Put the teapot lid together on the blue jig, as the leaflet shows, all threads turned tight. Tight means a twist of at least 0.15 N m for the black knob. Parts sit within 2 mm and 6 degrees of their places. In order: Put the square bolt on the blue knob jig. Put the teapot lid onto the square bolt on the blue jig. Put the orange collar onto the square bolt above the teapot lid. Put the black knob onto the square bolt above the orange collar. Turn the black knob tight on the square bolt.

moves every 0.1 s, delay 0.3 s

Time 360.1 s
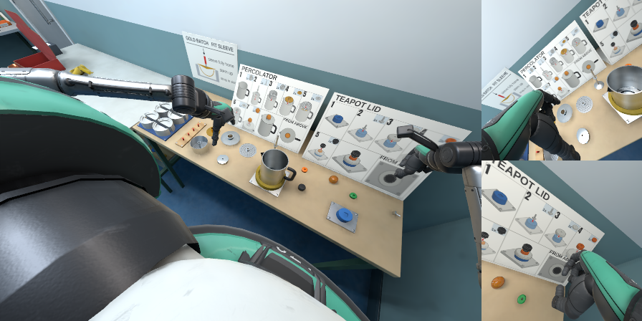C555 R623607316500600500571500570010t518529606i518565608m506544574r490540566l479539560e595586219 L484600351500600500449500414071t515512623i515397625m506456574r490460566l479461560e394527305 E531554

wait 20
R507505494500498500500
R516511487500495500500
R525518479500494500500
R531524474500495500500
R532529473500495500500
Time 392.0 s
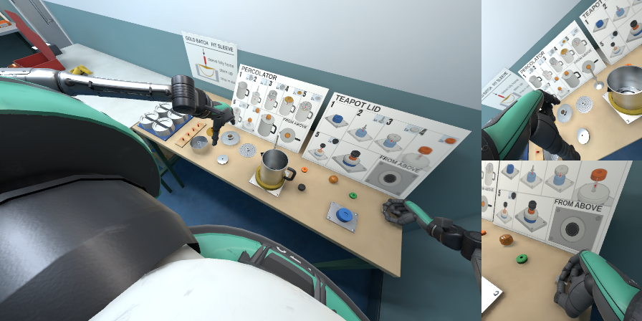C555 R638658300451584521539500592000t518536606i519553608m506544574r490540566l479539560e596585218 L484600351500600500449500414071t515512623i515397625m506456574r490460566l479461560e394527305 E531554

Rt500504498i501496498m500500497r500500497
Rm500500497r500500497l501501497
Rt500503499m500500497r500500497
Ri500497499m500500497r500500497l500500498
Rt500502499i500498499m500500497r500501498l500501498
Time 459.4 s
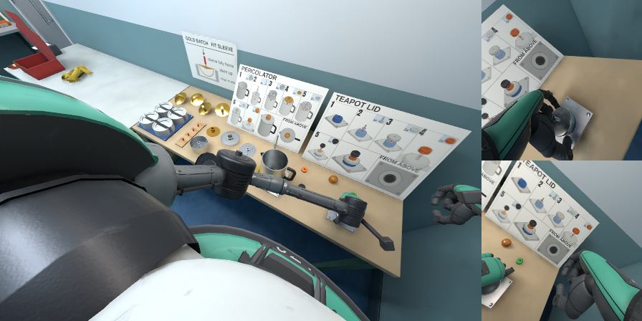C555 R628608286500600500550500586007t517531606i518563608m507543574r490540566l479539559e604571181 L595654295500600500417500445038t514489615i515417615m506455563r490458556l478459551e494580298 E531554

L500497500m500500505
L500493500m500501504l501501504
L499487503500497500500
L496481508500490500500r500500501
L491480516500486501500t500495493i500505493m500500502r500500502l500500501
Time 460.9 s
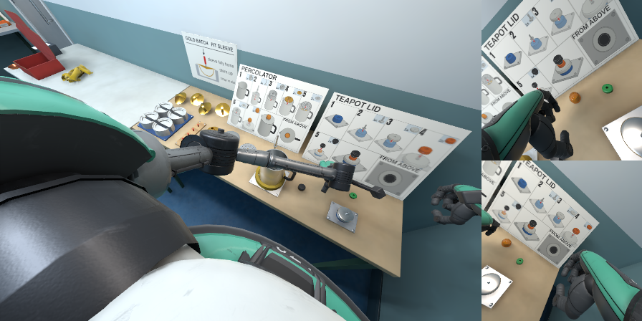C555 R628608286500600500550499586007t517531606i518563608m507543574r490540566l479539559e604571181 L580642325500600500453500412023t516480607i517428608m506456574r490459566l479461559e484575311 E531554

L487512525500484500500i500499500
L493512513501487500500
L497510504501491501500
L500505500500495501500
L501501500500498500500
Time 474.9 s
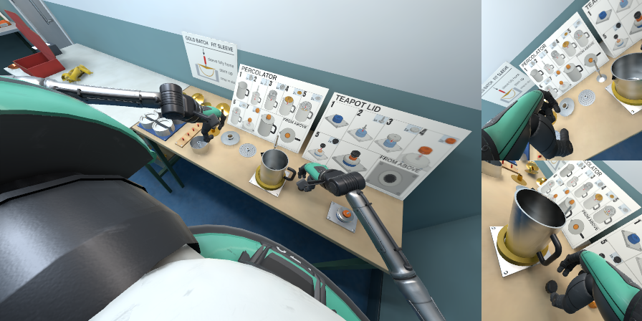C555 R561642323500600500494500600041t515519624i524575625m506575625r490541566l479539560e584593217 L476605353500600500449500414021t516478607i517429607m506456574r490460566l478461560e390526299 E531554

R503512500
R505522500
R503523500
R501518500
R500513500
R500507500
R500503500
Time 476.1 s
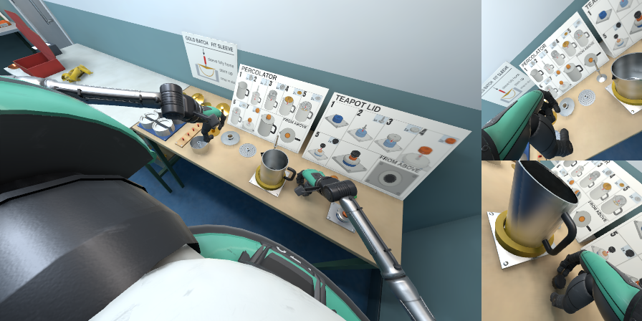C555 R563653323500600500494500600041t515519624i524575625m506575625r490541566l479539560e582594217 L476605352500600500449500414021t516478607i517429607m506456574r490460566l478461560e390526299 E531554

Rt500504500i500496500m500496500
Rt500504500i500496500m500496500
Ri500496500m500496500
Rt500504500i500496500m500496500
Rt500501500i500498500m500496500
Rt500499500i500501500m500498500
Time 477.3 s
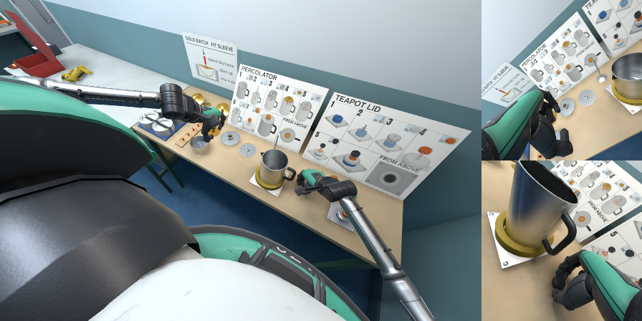C555 R563653323500600500494500600025t515527624i524567625m506566625r490541564l479539558e582594217 L476605352500600500449500414021t516478607i517429607m506456574r490460566l478461560e390526299 E531554

Rm500496498r500500497l500500498
Ri499496499r500500497l500500498
Rl500500498
Rt501508499r499501497l500501498
hold
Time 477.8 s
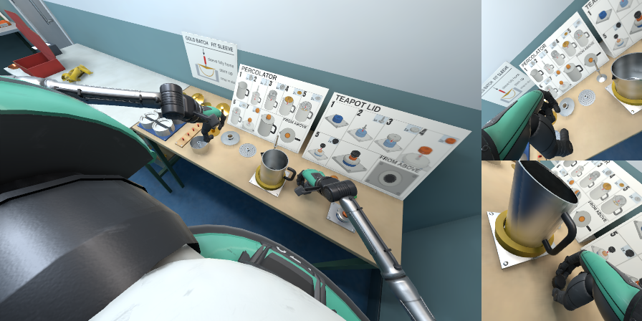C555 R563653323500600500494500600024t515527624i524567625m506566625r491540560l479540554e582594217 L476605352500600500449500414021t516478607i517429607m506456574r490460566l478461560e390526299 E531554

hold
R500498500m500497499r500501499l500501499
R500495500500498500500
R500491500500492500500
R501488499500485500500r500501499
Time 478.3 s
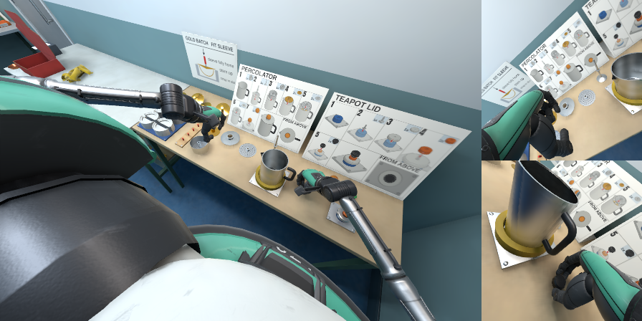C555 R563653323500600500494500600024t516527624i524567625m506566625r490541557l479541552e582594217 L476605352500600500449500414021t516478607i517429607m506456574r490460566l478461560e390526299 E531554

R504483496500482500500t500509498i499495499m500496499
R509480493500481500500t500510497
R513482489500481500500t501511497m500495499
R515484487500481501500
R516486486500481501500
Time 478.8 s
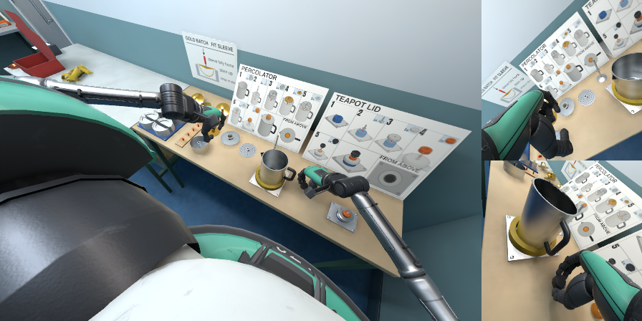C555 R564646322501600500472500596024t515527624i524567625m506566625r490543556l478542551e588591218 L476605352500600500449500414021t516478607i517429607m506456574r490460566l478461560e390526299 E531554

R517488486500481500500
R518490485500481500500
R518490485499482501500
R518491484499482501500
R518491484500481500500
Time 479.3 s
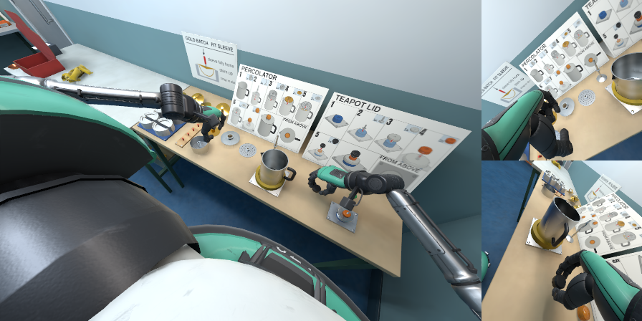C555 R572639315501600501440500580024t516528624i524567625m507566625r490543556l478542551e599582215 L476605352500600500449500414021t516478607i517429607m506456574r490460566l478461560e390526299 E531554

R518492484500481500500
R519493484499481500500
R518494484499481500500
R519495484500482500500
R519498484500482500500
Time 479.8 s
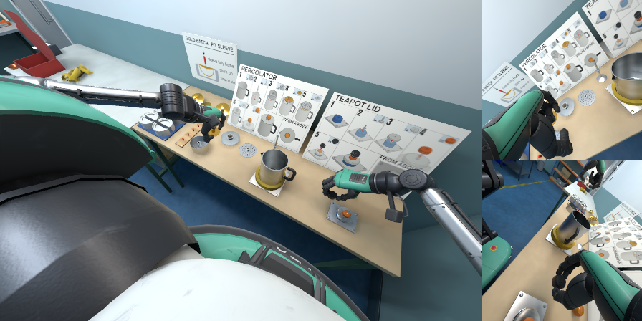C555 R582634306500600501416500554024t516528624i524567625m507566625r490543556l478542551e605577214 L476605352500600500449500414021t516478607i517429607m506456574r490460566l478461560e390526299 E531554

R518500484499481500500
R517504485499481500500
R516508486499482500500
R510511491500482500500
R504511497500482499500
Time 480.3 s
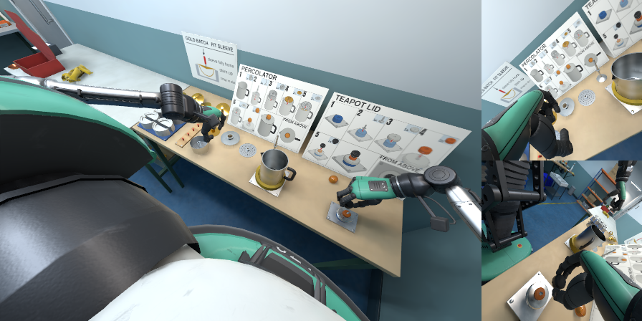C555 R592633298500600501402500522024t516528624i524567625m507566625r490543556l478542551e607573215 L476605353500600500449500414021t516478607i517429607m506456574r490460566l478461560e390526300 E531554

R500508500499487499500
R499504500499492499500
hold
R500500500500499500500
hold
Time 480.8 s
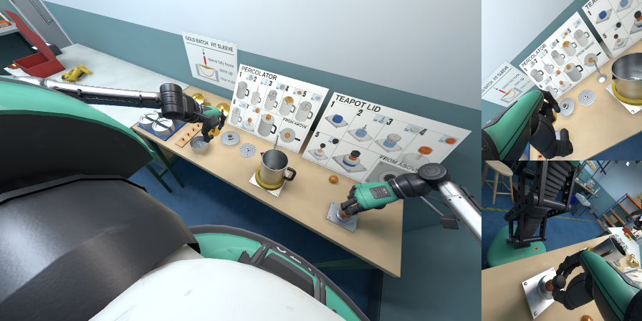C555 R596638294500600500400500493024t516528624i524567625m507566625r490543556l478542551e606573221 L476605352500600500449500414021t516478607i517429607m506456574r490460566l478461560e390526299 E531554

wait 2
R501500500
R502502500
R502504501
R501504501
R500504500
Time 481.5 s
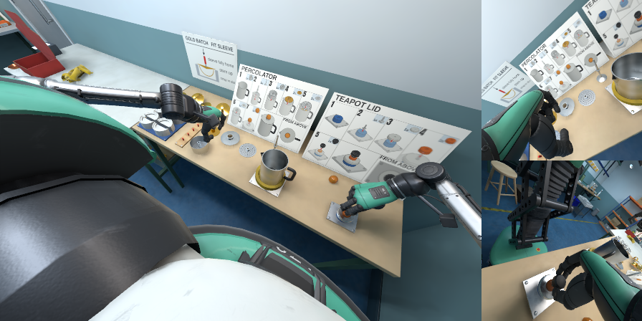C555 R596638294500600500400500490024t516528624i524567625m507566625r490543556l478542551e606573222 L476605352500600500449500414021t516478607i517429607m506456574r490460566l478461560e390526299 E531554

R500504500
R500504500
R500504500
Rt500509498m499494498
hold
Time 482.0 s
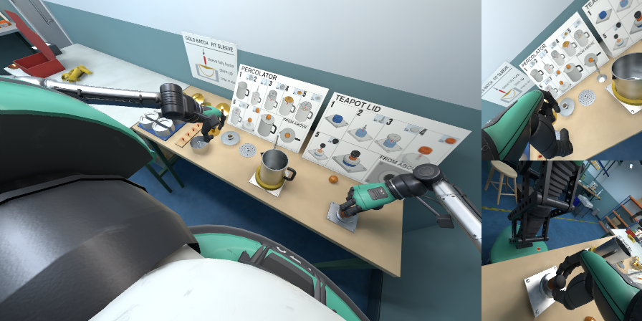C555 R596640295500600500400500490024t516528624i524567625m507566625r490543556l478542551e605574223 L476605352500600500449500414021t516478607i517429607m506456574r490460566l478461560e390526299 E531554

hold
R501501499500521500500
R501501499500542500500e507501459
R501501498500549500500
R501501498500550500500
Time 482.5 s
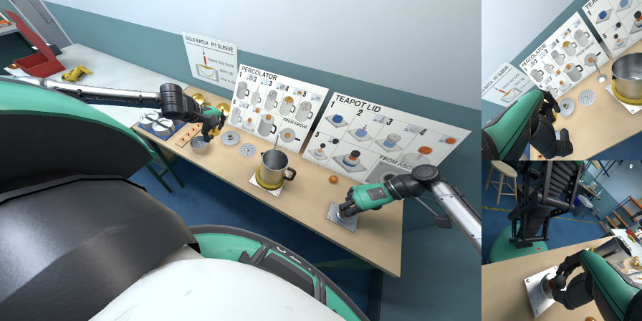C555 R596641295500600500400500494024t515528624i524567625m506566625r490543556l478542551e605574223 L476605352500600500449500414021t516478607i517429607m506456574r490460566l478461560e390526299 E531554

R501502498501551500500
R501502499501550500500
R500502499500550501500e493502466
R499502499500550501500e477520470
R499502499500550500500e466531476
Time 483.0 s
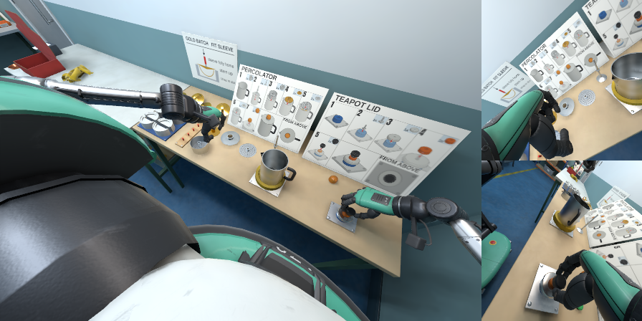C555 R596641295501600500442501581024t515528624i524567625m506566625r490543556l478542551e608573197 L476605353500600500449500414021t516478607i517429607m506456574r490460566l478461560e390526300 E531554

R499502498500550500500
R500503499500550499500
R500503500500551499500
R499503500499551499500
R499503500499550500500
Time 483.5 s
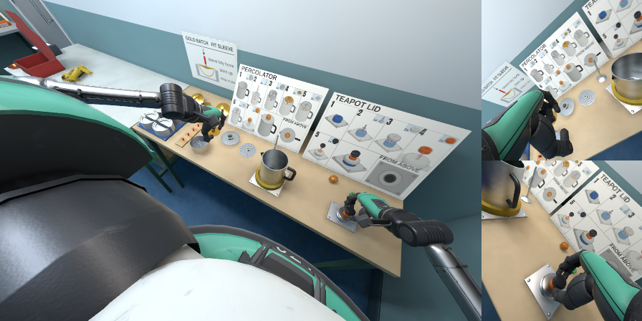C555 R596641294499600500521500598024t514528624i524566625m506565625r490543556l478542551e595583187 L476605353500600500449500414021t516478607i517429607m506456574r490460566l478461560e390526300 E531554

R500503500499550500500
R499503500499547499500
R499503500499530499500
R499502500
R500502499499502500500t502510498
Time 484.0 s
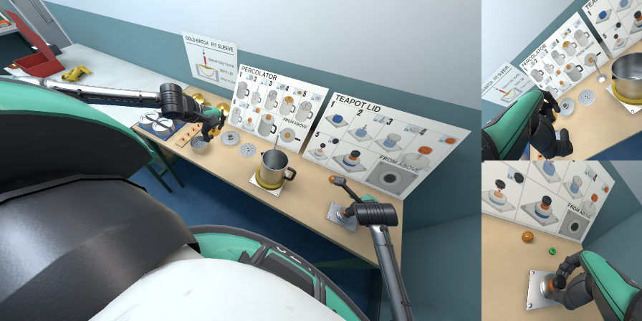C555 R596641295499600501591500542024t514527624i523566625m506565625r490543556l478542551e569600197 L476605353500600500449500414021t516478607i517429607m506456574r490460566l478461560e390526300 E531554

hold
Rt502508498i500496499m500496498
R499502500500499500500t500503500i500499500m500499500
R500501500500497500500t499500500i500501500m500501500
R500501499499495500500t500499500i500502500m500501500
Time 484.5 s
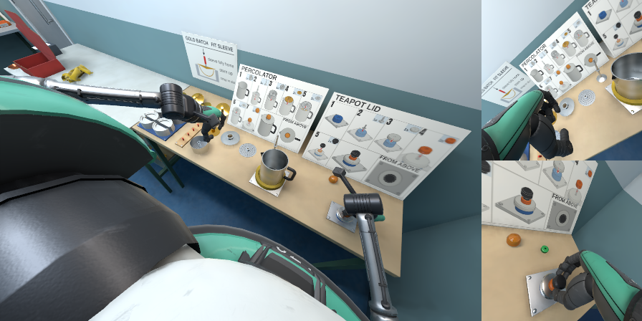C555 R596641295500600500597500525024t515527624i524566625m506565625r490543556l478542551e562602204 L476605353500600500449500414021t516478607i517429607m506456574r490460566l478461560e390526300 E531554

R500501499499491500500t500498500i500502500m500502500
R500501500500474500500t500497500i500502500m500503500
R501500500501456500500i500503500m500503500e540484465
R501498499501447500500t500498500i500502500r500500501
R501497499500444501500m500502500r500500503l500499501
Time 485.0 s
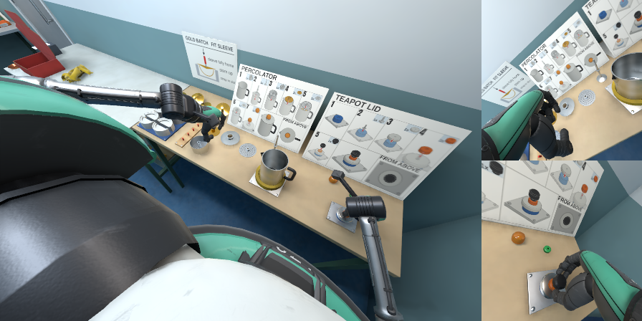C555 R595642294500600499593500538028t514525624i524568625m506567625r490543556l478542551e564602201 L476605352500600500449500414021t516478607i517429607m506456574r490460566l478461560e390526299 E531554

R501497500501444501500r500499503l501498505
R501497500501445501500t501499500m501501500r500498507l500499504
R501497500501448501500l500499503
R502497501501451501500r500500504l500500502
R503498501501451501500r500500502
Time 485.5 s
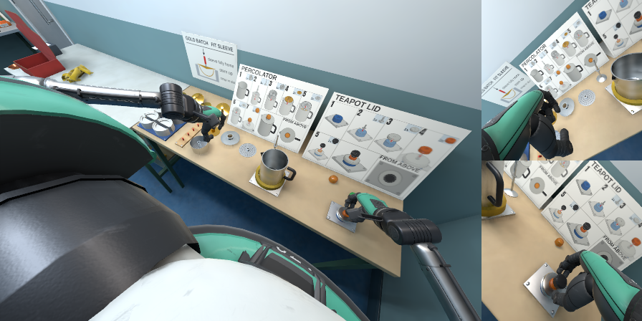C555 R595641294501600499508501600033t514523624i524571625m506571625r490541560l479540555e595583187 L476605353500600500449500414021t516478607i517429607m506456574r490460566l478461560e390526300 E531554

R502498500501450501500r500500502l500500502
R500498501501448501500
R500498502500446501500l500500502
R499498502500445501500
R499498502500444500500l501500501
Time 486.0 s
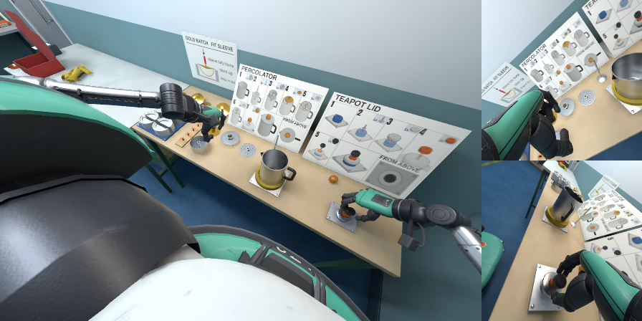C555 R596641294501600500431501573034t515522624i524571625m507571625r490541565l478540558e605575196 L476605353500600500449500414021t516478607i517429607m506456574r490460566l478461560e390526299 E531554

R499498501500457500500t500505500i500495500m500496500l501499501
hold
R500499499499498500500t500505500i500495500m500496500 L500499499
R500499499499504500500t500501500i500499500m500501500
R500500500500517500500t500504499i499498500m500499500l500500499
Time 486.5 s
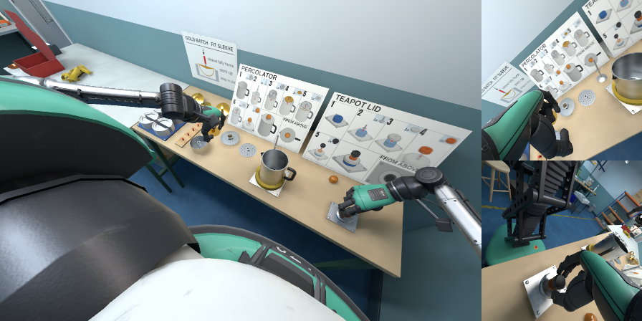C555 R596641294500600501400500493027t515526624i524567625m507568625r490541566l479539560e604575221 L476605352500600500449500414021t516478607i517429607m506456574r490460566l478461560e390526299 E531554

R500501500500537500500t501509498i499496499m500497499r500500497l500500498
R501500499500550500500t502511497i499494498m499495498l501500497e505500452
R501500499500555500500r500500497
R500501499501555500500t502511498i499493499m500495499r500500497l501501497
R499501499501554501500i499493498r500500497e493501458
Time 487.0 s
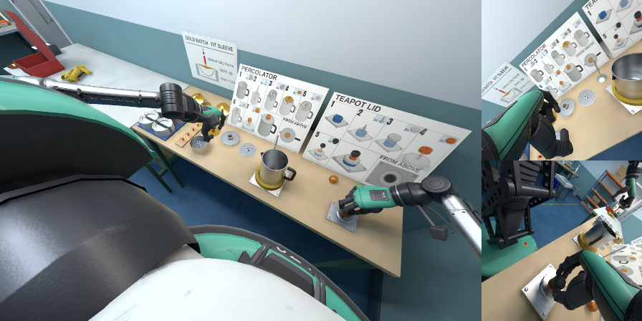C555 R596641294500600499405501531025t514527624i524567626m507567625r490541564l479539558e605576214 L476605352500600500449500414021t516478607i517429607m506456574r490460566l478461560e390526299 E531554

R499500500501553501500r500500497l500500498e476518464
R499501499500553500500i499493498r500500497l500500498e463529472
R499502499500554500500
R499502500500555500500i499494499r500501497l500501498
R500502500500555499500
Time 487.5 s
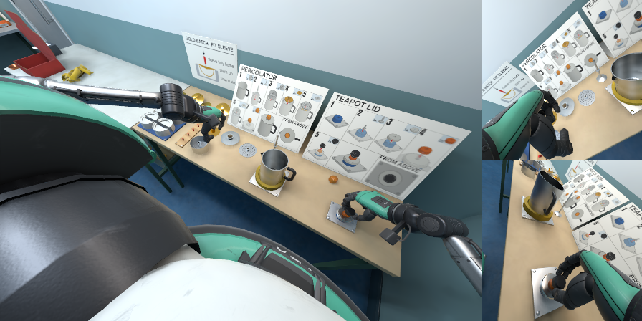C555 R596641294499600499475500597024t514528624i524566625m507566625r490540560l479539554e601579191 L476605352500600500449500414021t516478607i517429607m506456574r490460566l478461560e390526300 E531554

R500503500499556499500
R500503500499557499500t503511497r499501499l500501499
R499503500498556500500e452521539
R499503500499546500500t502507498i499496499m500498499e479510536
R499503500499524499500t500501500i500499500m500499500r501500500l500499501
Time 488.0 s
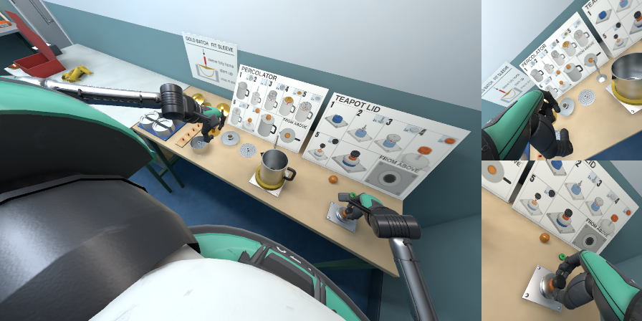C555 R596641295499600501570500571024t514528624i524566625m507566625r491541557l479540552e574597190 L476605353500600500449500414021t516478607i517429607m506456574r490460566l478461560e390526300 E531554

R500503500499504499500t500499500i500501500m500501500
R500502499499497500500t500499500i500502500m500502500
R500502499499488500500t500498500i500503500m500503500r500499500e513496490
R500500500499468499500t500498500i500503500m500503500
R500499500500451499500t500497500i500503500m500503500
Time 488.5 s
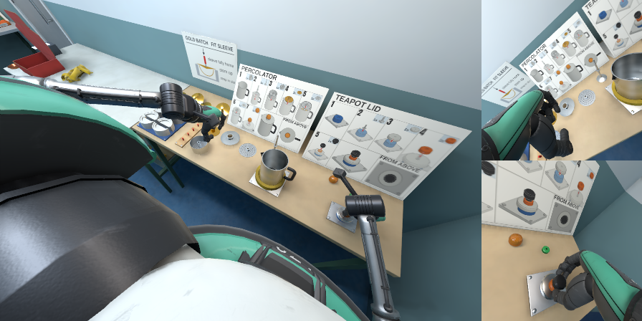C555 R596641295500600501596500529026t514526624i524567626m507567625r491542556l478540552e562602202 L476605352500600500449500414021t516478607i517429607m506456574r490460566l478461560e390526299 E531554

R501498499500445500500r500499504l501499503
R501498499501444501500l501499504
R500497500501444501500r499500507l500500502
R501497500501445501500t501499500l500500502
R502497501501449501500l500500502
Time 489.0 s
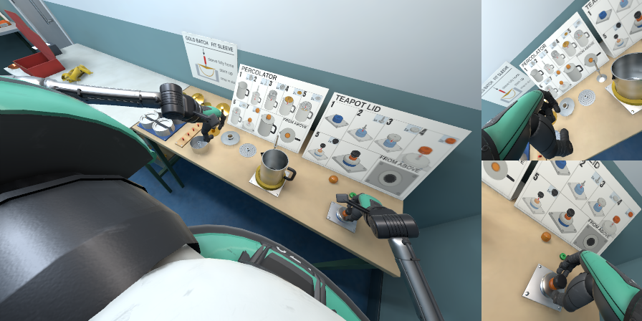C555 R595642294501600499552501586033t514523624i524571626m507571625r491540559l479539554e579595190 L476605353500600500449500414021t516478607i517429607m506456574r490460566l478461560e390526300 E531554

R503498501501451500500m500500501r500500502
R503498500500451500500l500500502
R501498501501450501500r500500501
R499498502501447502500l500500502
R499499502500445501500
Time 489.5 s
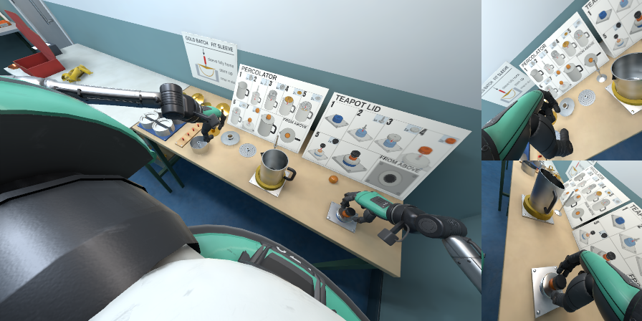C555 R596641294502600499450502586035t515522624i524571626m507571626r490540565l478539558e605575194 L476605352500600500449500414021t516478607i517429607m506456574r490460566l478461560e390526299 E531554

R499499502500444500500
R499499501500445500500t500502500i500498500m500497500
R500498501500464500500t500505500i500494500m500494500
R500498501499488500500m500494500
R499499499499501500500t500504500i500495500
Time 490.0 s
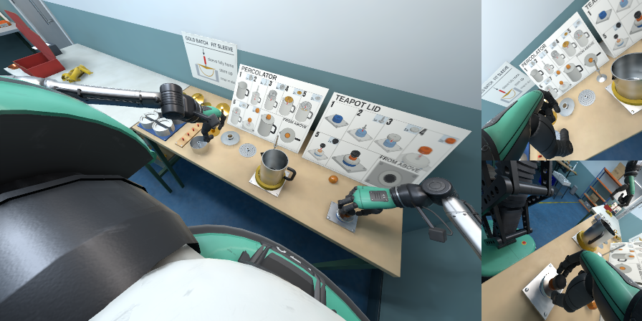C555 R596641294501600501401500514034t515522624i524571626m507571626r490540566l478539560e605576213 L476605352500600500449500414021t516478607i517429607m506456574r490460566l478461560e390526299 E531554

R500499499500506500500t500501500i500498500
R501500500500522500500t500505499i499497499m500497499r500500499l501500499
R500501500500542501500t501510498i499495499m500495498r500500497l501500497
R500500499500553501500t502512497i499494498m499495497e505500450
R501500498500555500500r500500497l501500497
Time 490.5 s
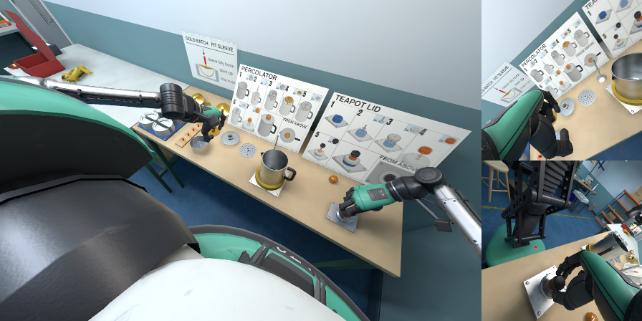C555 R596641295500600500400500502026t515525625i524566626m507566626r490540566l478539560e604576220 L476605352500600500449500414021t516478607i517429607m506456574r490460566l478461560e390526300 E531554

R500501499500555500500t502512497i499493498m500494498r500500497l501501498
R499501500501554500500l501501498e489505460
R498500500501552501500r500500497l500500498e472522466
R499501499501551500500e462530475
R499502499500552500500t503511497r500501497l500500498
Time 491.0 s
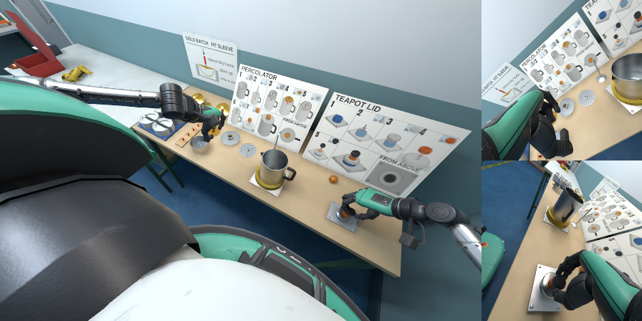C555 R596641295500600499445501584024t514527624i524566625m506565625r490540561l479540555e606575198 L476605352500600500449500414021t516478607i517429607m506456574r490460566l478461560e390526300 E531554

R499502500500554500500
R500502500500555499500
R500502500499556499500r500501498l500501499
R499502500499556499500
R498503500499556500500e457518541
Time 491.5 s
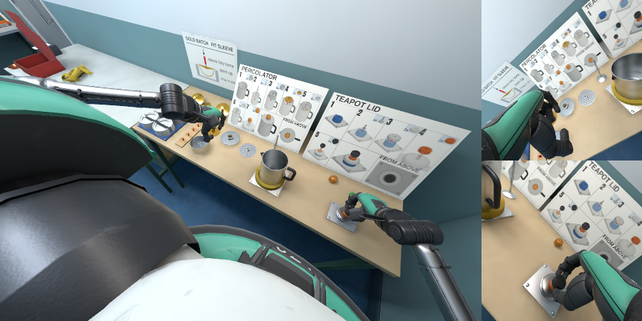C555 R596641295499600500539500592023t514527624i524565625m507565625r490541558l479540553e586590187 L476605353500600500449500414021t516478607i517429607m506456574r490460566l478461560e390526300 E531554

R498502501499543500500t501506499i499497499m500497499e484507533
Rt500499500i500499500m500500501r500500501l500499501
R500502500499503499500i500501500m500501500
Rt501499500i500502500m500502500
R499502499499499500500t501498500i500503500m500502500
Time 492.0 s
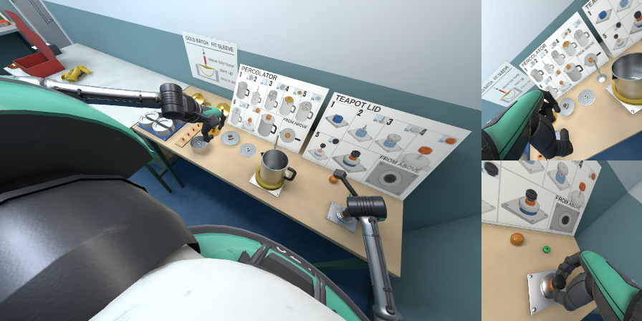C555 R596641295500600501596500527024t514526624i524566625m507565625r490542556l478541552e563602202 L476605352500600500449500414021t516478607i517429607m506456574r490460566l478461560e390526299 E531554

R499501500t500497500i500503500m500503500
Rt500498500m500503500
R500499500500489500500t499500500
R500499499500469500500t500501500i500502500m500502500r500499501l501500501
R501499499500456500500t501500500r500499502l501499504e540484466
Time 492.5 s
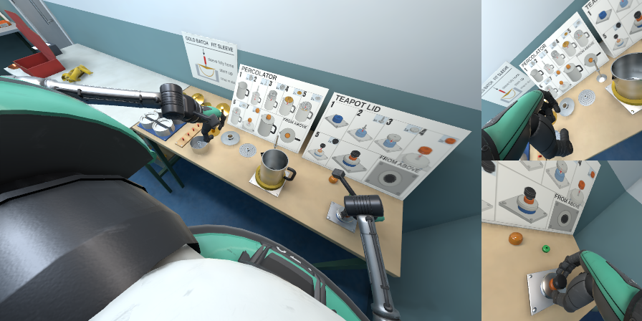C555 R596642295500600500596500528031t515523624i524569625m507568625r490542557l478540553e563602202 L476605352500600500449500414021t516478607i517429607m506456574r490460566l478461560e390526299 E531554

R501498499501452500500t501499500r500499506
R501498499501451500500l500499503
R501497500501450500500r500499503l500500502
R500497501501450501500r500500502l500500502
R501497501501451501500r500500502
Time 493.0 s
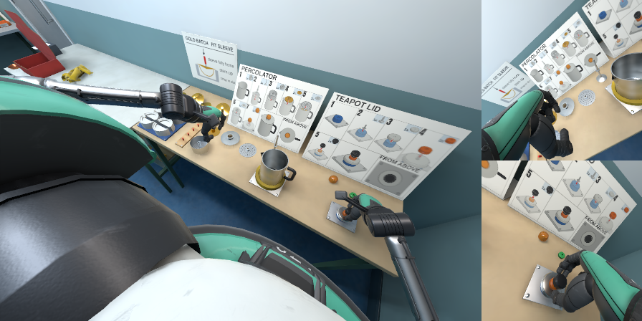C555 R595642294500600499558500581034t515523624i524571625m507571625r491540562l479539556e577596191 L476605352500600500449500414021t516478607i517429607m506456574r490460566l478461560e390526300 E531554

R502498500501452501500l500500502
R503498500500453501500r499500502e523481519
R502498501500453501500
R500499502501452501500
R500499502501451501500
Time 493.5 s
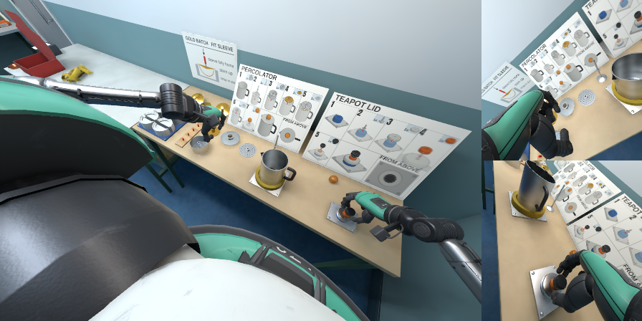C555 R596641294501600499471501596034t515522624i524571625m507571625r491540565l479539559e602577189 L476605352500600500449500414021t516478607i517429607m506456574r490460566l478461560e390526299 E531554

R499499501500450501500
R499499501500450500500
R499499501500450500500
R499498501500460500500t500504501i500494500m500495500
hold
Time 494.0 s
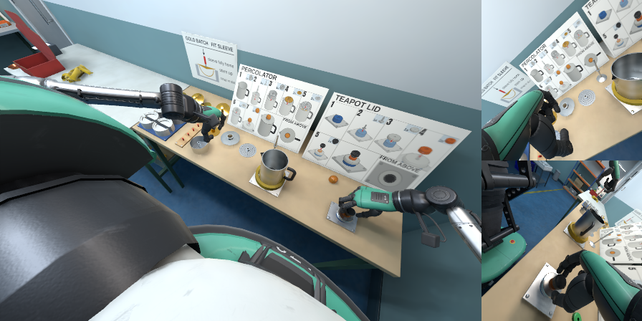C555 R596641294501600500404500527034t515522624i524571625m507571625r490540566l478539560e605577212 L476605352500600500449500414021t516478607i517429607m506456574r490460566l478461560e390526299 E531554

R500499500499498500500t500504500i500494500m500494500
R500499500499504500500i499499500m500499500
R500500500500515500500t500506499i499497499m500498499r500500499l501500499
R500501500500534500500t501510498i499496499m499496498r500500497l501500497
R500501499500549500500t502512497i499494498m499495497
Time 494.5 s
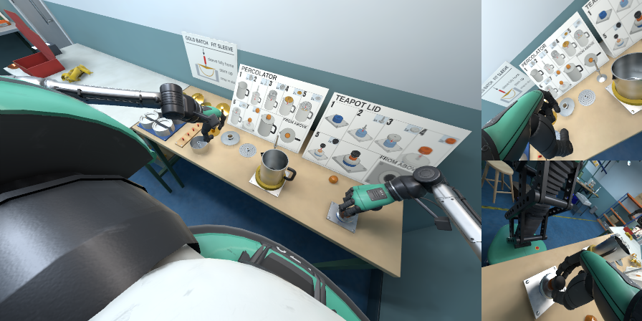C555 R596641295500600500400500494026t515525625i524566626m507566626r490540566l478539560e604576221 L476605352500600500449500414021t516478607i517429607m506456574r490460566l478461560e390526299 E531554

R501500498500555501500t502511497m500495498r500500497l501500497
R501500498501556501500t502511497i499493498m500494498r500500497l501501497
R500501499501554500500e495499457
R498501500501553500500r500500497l500500498e478515465
R498501500500553500500r500501497l500500498e463529472
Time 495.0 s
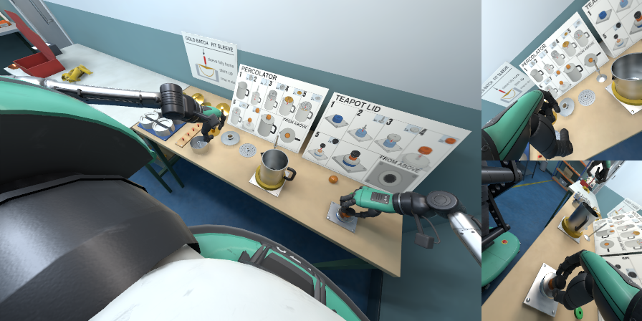C555 R596641294500600499431501572024t515527624i524566625m506566625r490540562l479539556e605577199 L476605352500600500449500414021t516478607i517429607m506456574r490460566l478461560e390526300 E531554

R499502499500553500500
R500502499500554500500e448536493
R500502499500556500500m500495499r500501498l500501498
R499503500499557499500
R499503500499556499500
